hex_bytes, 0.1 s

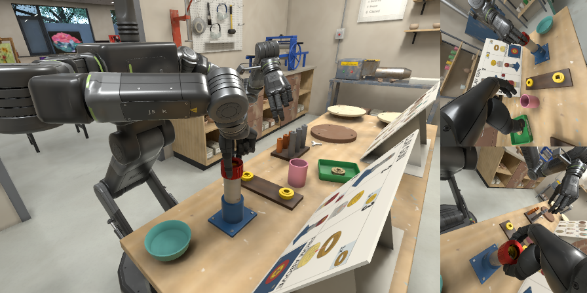R 19 277 478, -1 100 -1, 28 1 96, 48, tips 14 14 124, 24 77 125, 6 77 125, -10 40 59, -21 40 54. L 186 224 719, 29 96 -5, 15 0 99, 58, tips 15 -10 124, 24 -83 125, 6 -83 125, -10 -40 66, -22 -39 60. Base. Camera 1247, -2 42 91, 100 4 0

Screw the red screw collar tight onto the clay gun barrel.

80A80580280D7FDA35A8C8047E680D80080080080280E80180180C7ED800800800800800800800800800658800800800800800800800800800800800800800800800800800800
